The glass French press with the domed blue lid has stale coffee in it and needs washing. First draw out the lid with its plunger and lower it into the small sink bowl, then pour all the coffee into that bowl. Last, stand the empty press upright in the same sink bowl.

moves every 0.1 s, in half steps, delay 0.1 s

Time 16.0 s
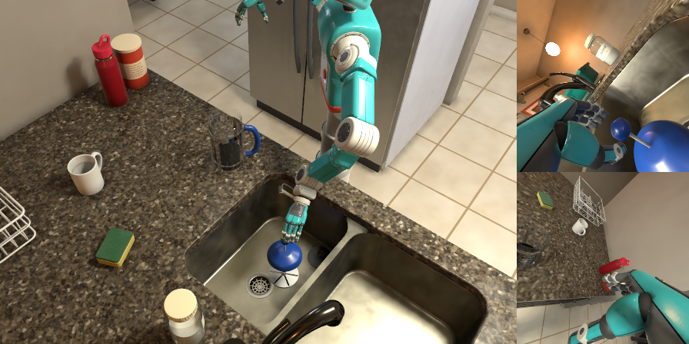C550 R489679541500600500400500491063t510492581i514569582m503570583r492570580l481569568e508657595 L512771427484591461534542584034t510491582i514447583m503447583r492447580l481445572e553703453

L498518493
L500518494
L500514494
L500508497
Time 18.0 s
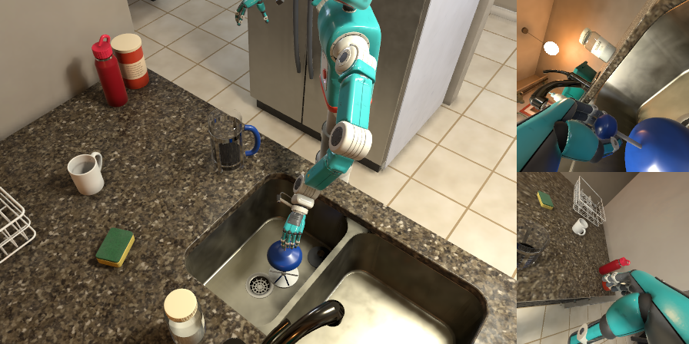C550 R489679541500600500400500491063t510492581i514569582m503570583r492570580l481569568e508657595 L511777425484591461534542584011t509483582i514459583m502467583r492465581l482462572e550708455

Lt502479493i499512496m500502498
Lt502482493
Lt503486495i499514495l500501500
Lt503488496
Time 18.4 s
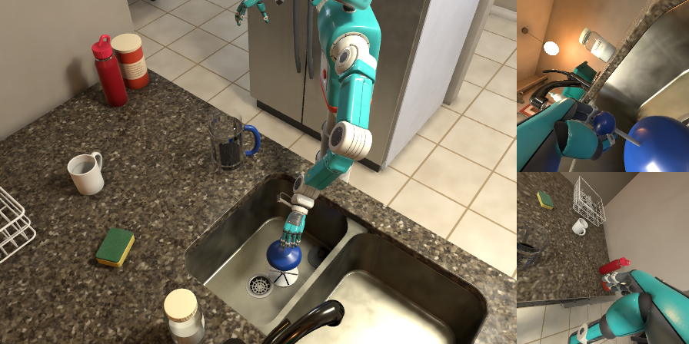C550 R489679541500600500400500491063t510492581i514569582m503570583r492570580l481569568e508657595 L511777425484591461534542584002t509476581i513459583m502468581r492468581l482466572e550708455

L503494503t502488495i500511496
L503490503t502491496m501502499
L501484501t502491496m501503499
L501480501
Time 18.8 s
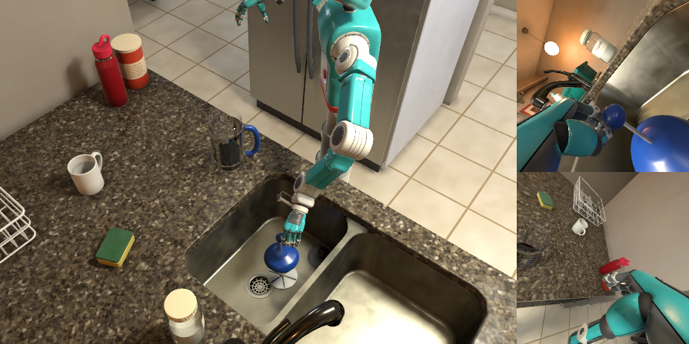C550 R489679541500600500400500491063t510492581i514569582m503570583r492570580l481569568e508657595 L511776425484591461534542584000t510469579i515466582m503467581r492468581l481467572e550707455

L501476501i498507497
L502478504t500504503i499500501m499501501
L503484503t500503503i499502501
Lt500501503i500503500
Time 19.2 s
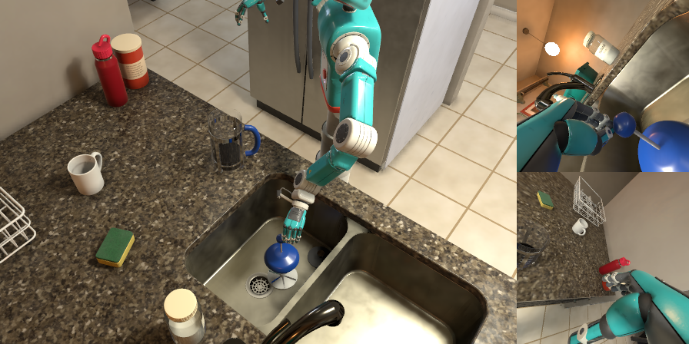C550 R489679541500600500400500491063t510492581i514569582m503570583r492570580l481569568e508657595 L511772425484591461534542584000t510471581i514465583m503468582r492468581l481467572e552704454

L501496501t500498501i500503499
Lt501493497i500507498m501502499
Lt501491496
Lt501489494i499509496m501503498
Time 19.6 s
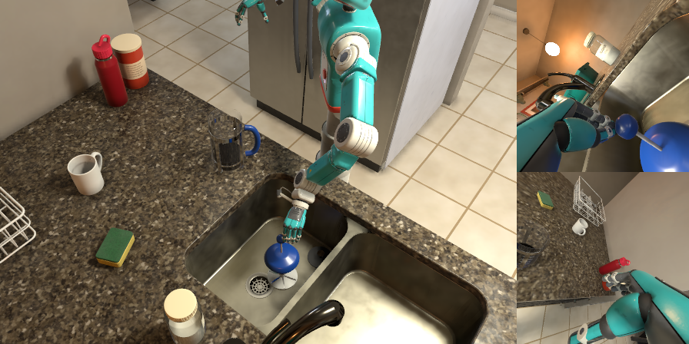C550 R489679541500600500400500491063t510492581i514569582m503570583r492570580l481569568e508657595 L511771425484591461534542584000t510471582i515466583m503468583r492468581l481467572e552703453

Lt502488495i498509496m500506498r500504500l501503500
Lt501491496i498508497m500505498
L503494503t503486493i498510495m500506497
L503490503t503488494i500510496m501504498r500500499
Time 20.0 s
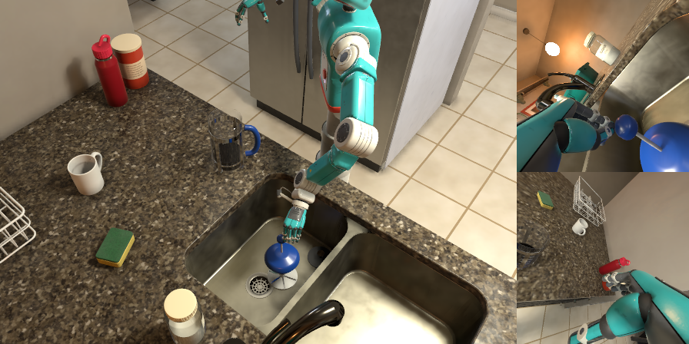C550 R489679541500600500400500491063t510492581i514569582m503570583r492570580l481569568e508657595 L511771425484591461534542584000t509469581i514466583m502469583r491471581l482469573e552703453

L501488501t502495498i499504498m501500499r500496500l499497500
L502488504t500508502i498495501m500494501r500491500l499492500
L503488506t500512503i498491501m499491501l499491500
L502492507t500514503i500491501m500491501r500494499l500491500
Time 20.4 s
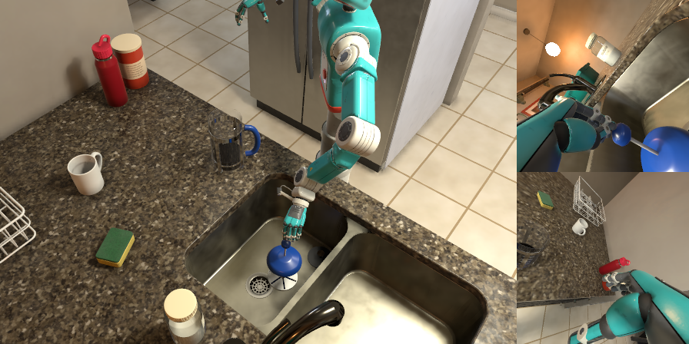C550 R489679541500600500400500491063t510492581i514569582m503570583r492570580l481569568e508657595 L511769425484591461534542584000t509465579i515468582m502469582r492466580l482465572e553702453

L503496511t500514503i501492501m500491501r500494500l500495500
L505500513t500512502i500493501m501492501r500493500l500495500
L506502514t500506500i499496500m500495500l500496500
L503502514t501504500i499496500m500496500r500495500l500495500
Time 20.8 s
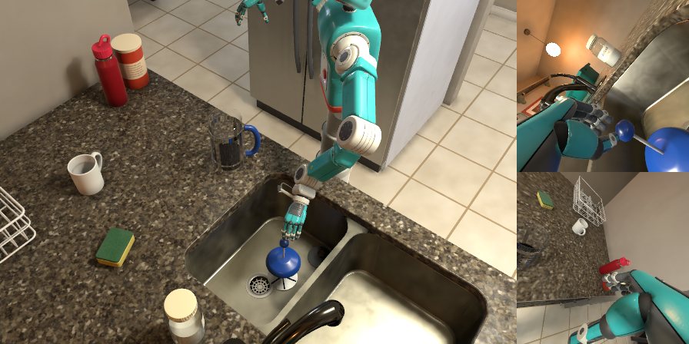C550 R489679541500600500400500491063t510492581i514569582m503570583r492570580l481569568e508657595 L511769427484591461534542584012t509480582i515458583m503458583r492458580l481457572e554701453

L503500511
Lt500509500i500491500m500491500r500491500l500490500
Lr500492500
Lt500507500
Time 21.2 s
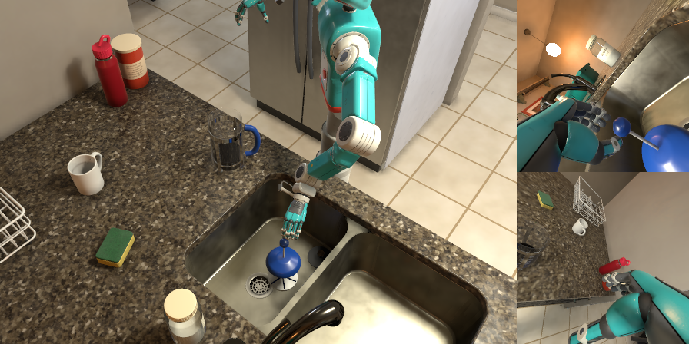C550 R489679541500600500400500491063t510492581i514569582m503570583r492570580l481569568e508657595 L512769428484591461534542584025t510486582i514451583m502451583r492451580l481449573e553702453

hold
hold
hold
hold
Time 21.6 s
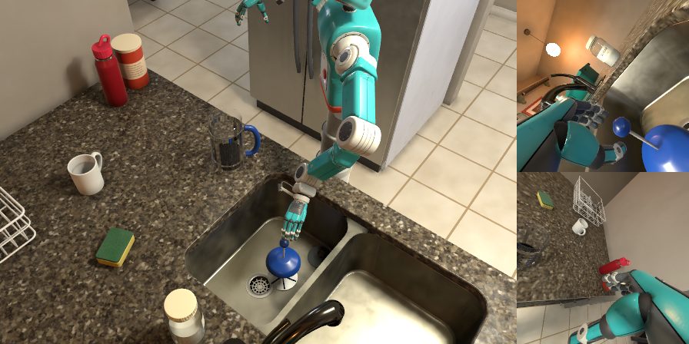C550 R489679541500600500400500491063t510492581i514569582m503570583r492570580l481569568e508657595 L512769428484591461534542584033t510491582i514448583m502447583r492447580l482445573e553702453

hold
L500500500
L499502499
L496504496
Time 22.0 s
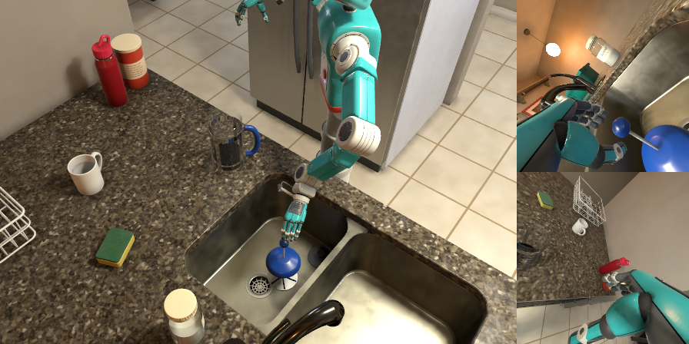C550 R489679541500600500400500491063t510492581i514569582m503570583r492570580l481569568e508657595 L511769428484591461534542584034t510491582i514448583m502447583r492447580l482445573e553702453

L494506492
L495510490
L497512492l500501500
L498514493
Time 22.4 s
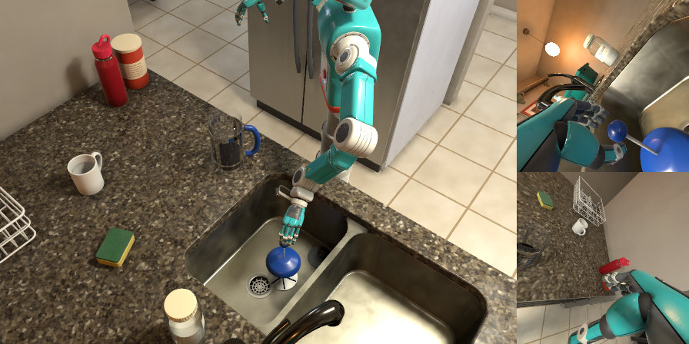C550 R489679541500600500400500491063t510492581i514569582m503570583r492570580l481569568e508657595 L510771426484591461534542584034t510491582i514448583m502447583r492447580l482445573e552704453

L498514496
L500512497
L500506500
L501502501
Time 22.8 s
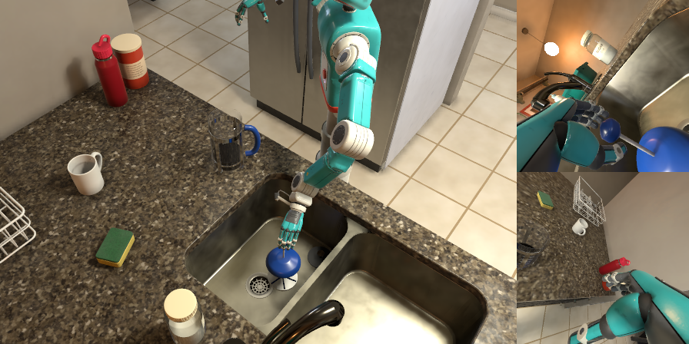C550 R489679541500600500400500491063t510492581i514569582m503570583r492570580l481569568e508657595 L509775425484591461534542584034t510491582i514448583m502447583r492447580l482446573e550706454

hold
hold
Lt500495500i500505500m500505500r500505500l500503500
hold
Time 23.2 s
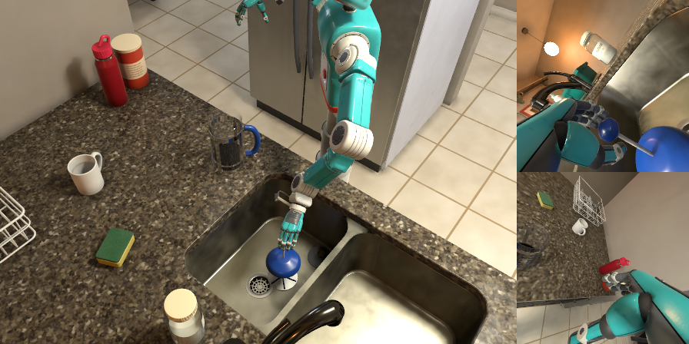C550 R489679541500600500400500491063t510492581i514569582m503570583r492570580l481569568e508657595 L509775425484591461534542584033t510491582i514448583m502447583r492447580l482446573e550707455

Lt500495500i500506500m500505500r500505500l500503500
Lt500496500i500506500m500505500r500505500l500503500
Lt500496500i500506500m500505500r500505500l500503500
Lt500498500i500502500m500505500r500505500l500504500
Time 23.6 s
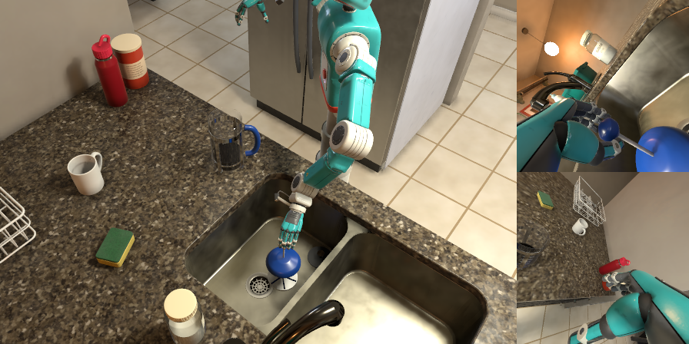C550 R489679541500600500400500491063t510492581i514569582m503570583r492570580l481569568e508657595 L509775425484591461534542584022t510486582i514454583m502454583r492454580l481451573e550707455

Lt500497499i499504499m500501499r500507500l500509500
Lt501491498i499506498m500501499r500505500
Lt501487497i499507498m500502499
Lt501488497
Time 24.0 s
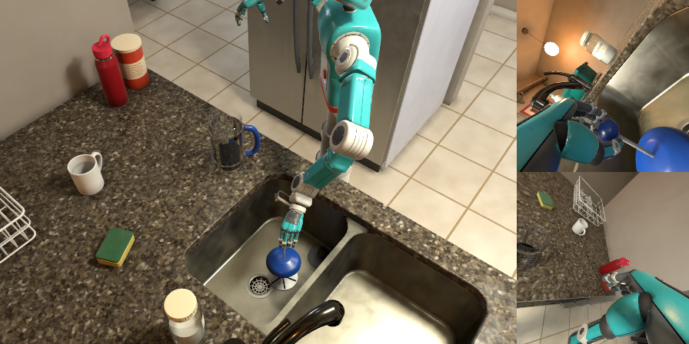C550 R489679541500600500400500491063t510492581i514569582m503570583r492570580l481569568e508657595 L509775425484591461534542584020t510485582i514456583m502455583r491461580l481459573e550707455

Li500507498m500503499r500501500
L501494501i500508498
L501490501
L503482503t500490498
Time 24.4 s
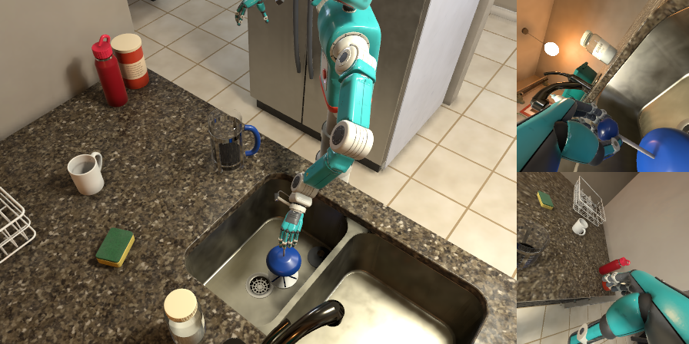C550 R489679541500600500400500491063t510492581i514569582m503570583r492570580l481569568e508657595 L509774424484591461534542584019t510484582i514456583m502455583r492462580l481460573e550706454

L503476503
L503474503
L503474500
L506480497
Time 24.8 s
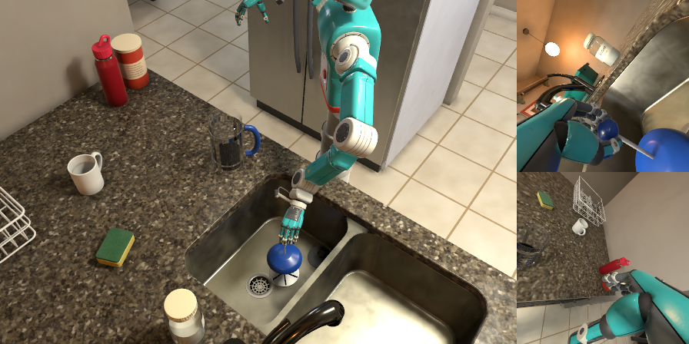C550 R489679541500600500400500491063t510492581i514569582m503570583r492570580l481569568e508657595 L509770424484591461534542584019t509485582i514456583m502455583r492462580l481460573e552703453

L508486491
L511492486
L514496483
L515498481
